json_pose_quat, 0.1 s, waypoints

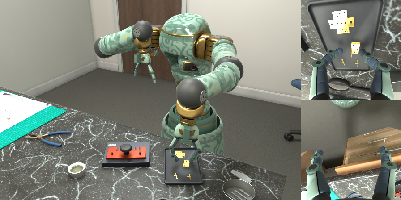R 356 37 79, 0 0 -100, 0 100 0, 83, tips 0 -50 96, 0 49 97. L 564 384 21, 12 1 -99, -57 82 -6, 25, tips 0 18 97, 0 -18 97. Camera 999 718 457, -63 -64 -45, -70 71 -3
{"right": {"position": [0.356, 0.037, 0.079], "rotation": [0.001, 0.000, -1.000, 0.001], "gripper": 0.083, "thumb": [0.000, -0.050, 0.096], "index": [0.000, 0.049, 0.097]}, "left": {"position": [0.564, 0.384, 0.021], "rotation": [0.059, -0.300, 0.952, -0.014], "gripper": 0.025, "thumb": [0.000, 0.018, 0.097], "index": [0.000, -0.018, 0.097]}}

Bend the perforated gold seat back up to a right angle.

{"right": {"position": [0.355, 0.038, 0.079], "rotation": [0.000, 0.000, -1.000, 0.001]}, "left": {"gripper": 0.014, "thumb": [0.000, 0.012, 0.097], "index": [0.000, -0.013, 0.097]}}
